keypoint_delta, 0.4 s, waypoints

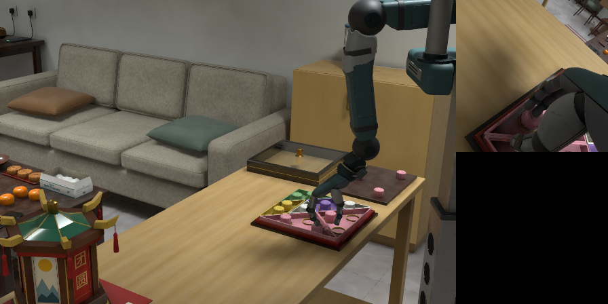R 291 773 1624, 6 97 -23, -96 12 24, 39, tips 15 20 125, 21 73 126, 4 74 126. Base. Camera 834, 0 33 94, 100 -1 0

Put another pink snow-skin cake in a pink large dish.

R500470531504499497496501499t500500500i500500500m500500500 B500500500
